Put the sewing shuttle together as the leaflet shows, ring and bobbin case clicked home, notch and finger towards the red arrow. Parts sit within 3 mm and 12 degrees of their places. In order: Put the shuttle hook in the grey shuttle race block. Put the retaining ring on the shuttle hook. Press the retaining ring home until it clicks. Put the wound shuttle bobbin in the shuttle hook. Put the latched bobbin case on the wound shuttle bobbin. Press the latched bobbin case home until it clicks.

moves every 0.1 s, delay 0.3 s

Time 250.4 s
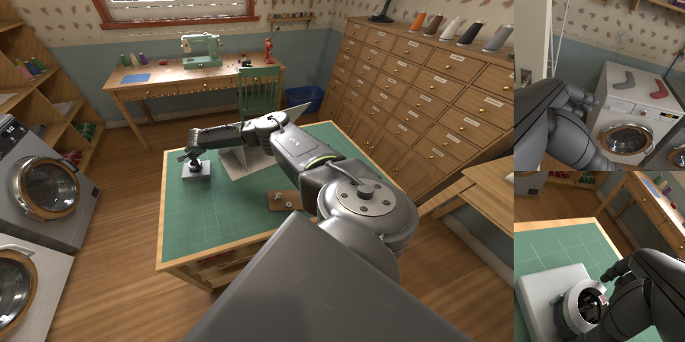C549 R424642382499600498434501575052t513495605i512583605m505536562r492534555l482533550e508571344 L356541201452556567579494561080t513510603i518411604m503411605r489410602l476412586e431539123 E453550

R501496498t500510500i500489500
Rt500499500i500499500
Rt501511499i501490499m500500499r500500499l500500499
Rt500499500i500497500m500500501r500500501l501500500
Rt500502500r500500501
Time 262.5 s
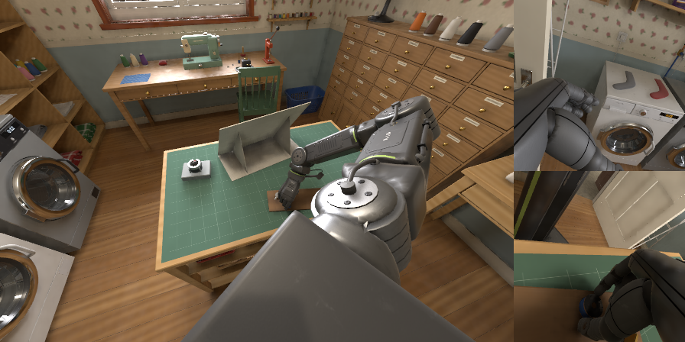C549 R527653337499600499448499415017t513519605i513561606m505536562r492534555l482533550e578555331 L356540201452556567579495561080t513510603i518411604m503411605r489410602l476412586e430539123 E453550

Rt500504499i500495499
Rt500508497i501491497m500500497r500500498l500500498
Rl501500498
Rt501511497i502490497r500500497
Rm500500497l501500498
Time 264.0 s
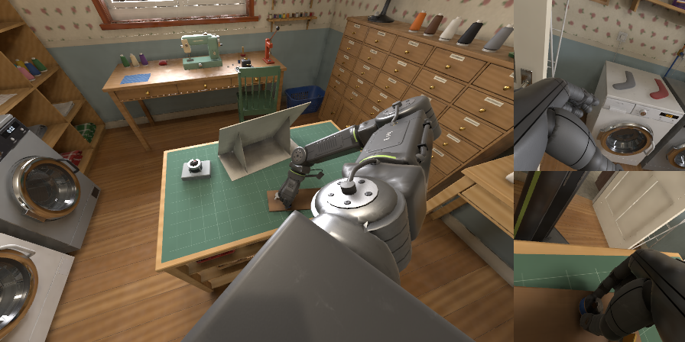C549 R527652337499600499448499415010t513523605i512555606m506537554r492534550l482533545e578555330 L356540201452556567579495561080t513510603i518411604m503411605r489410602l476412586e430539123 E453550

R435476499500534500500
R429484500500536500500r499501499l500501500
R426489500500537501500
R424490500500537502500
R424491499500537502500
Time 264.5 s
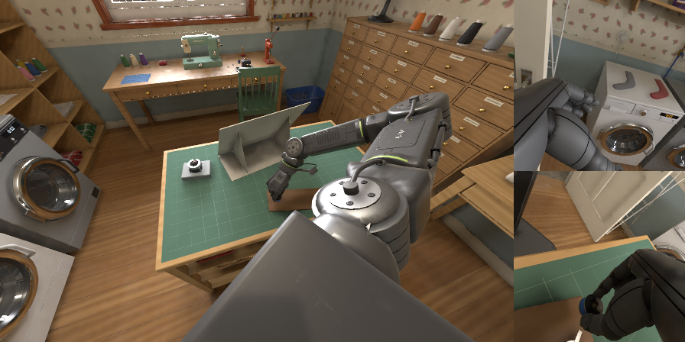C549 R513640337500600500427500431010t513523605i512555606m506537554r492534549l482534544e580552329 L356540201452556567579495561080t513510603i518411604m503411605r489410602l476412586e430539123 E453550

R424490502500537502500
R424490507500537502500e456519525
R426491517501538503500e451519524
R429492527501538503500e447519522
R435494538502538502500e446520518
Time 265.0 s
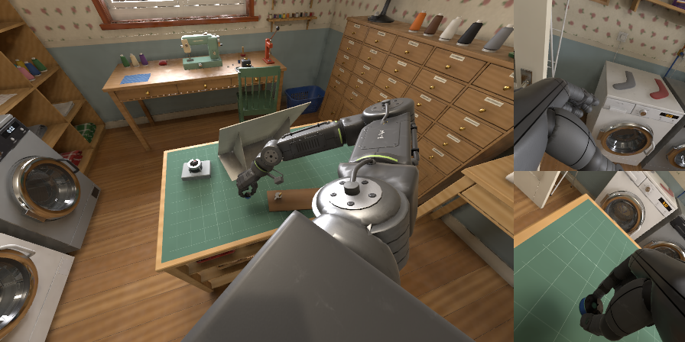C549 R484636337502600500403502475010t513523605i512555606m506537554r491535548l482535544e570558336 L356541201452556567579495561080t513510603i518411604m503411605r489410602l476412586e430539123 E453550

R440494546502538502500e447521514
R444495551502538501500
R447496554501538501500
R448497555501538501500
R449497555501538501500
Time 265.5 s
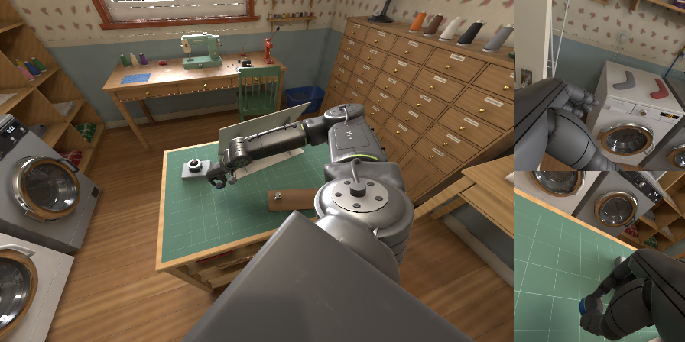C549 R456633348500600499403500525010t513523605i512555606m506537554r491535548l482535544e550566345 L356541201452557567579495561080t513510603i518411604m503411605r489410602l476412586e431539123 E453550

R451498554502537500500e431511497
R453500552502535500500e428508493
R462505542502529500500
R472510531502522500500
R485508518502514500500
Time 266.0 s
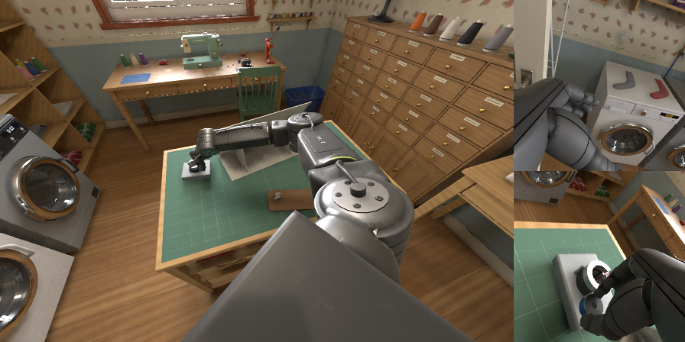C549 R435632369500600499428500570010t513523605i512555606m506537554r491535548l482535544e526573346 L356540201452557567579495561080t513510603i518411604m503411605r489410602l476412586e431539123 E453550

hold
hold
R501501500
R501501500
hold
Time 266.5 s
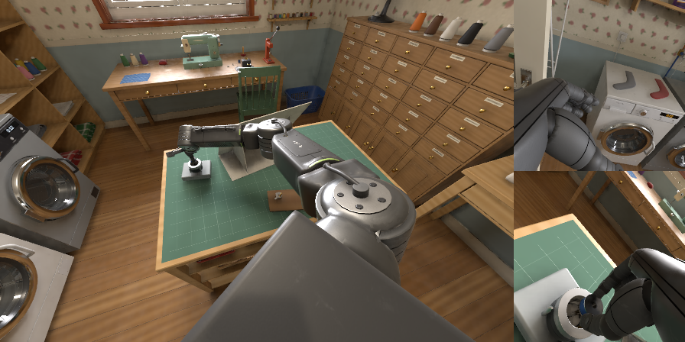C549 R424634382500600500451500587010t513523605i512555606m506537554r491535548l482535544e509575343 L356540201452556567579494561080t513510603i518411604m503411605r489410602l476412586e432539123 E453550

hold
R501502500501500500500t500509498i502489497
R501504499502500500500
R501506499
R501506500
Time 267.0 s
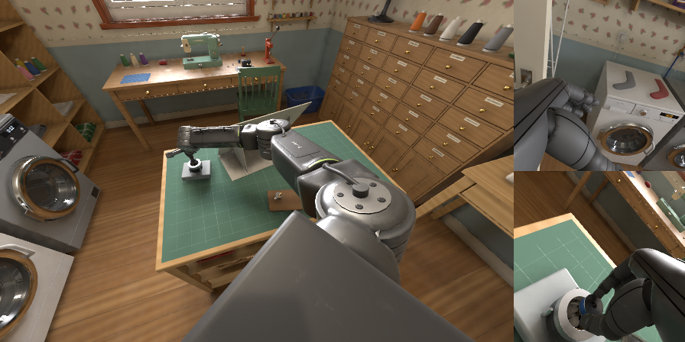C549 R424635382500600501452499588010t513523605i512555606m506537554r491535548l482535544e508575342 L356540201452556567579494561080t513510603i518411604m503411605r489410602l476412586e431539123 E453550

R501506500
R501505500
R501505499
R501505499
hold
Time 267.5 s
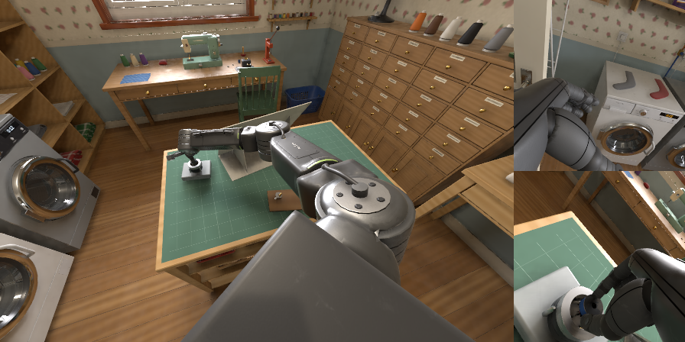C549 R424637382500600503452498588011t512523605i513555606m506537554r491535548l482535544e507576342 L356540201452556567579494561080t513510603i518411604m503411605r489410602l476412586e431539123 E453550

hold
hold
hold
hold
Rt500505499i500495499
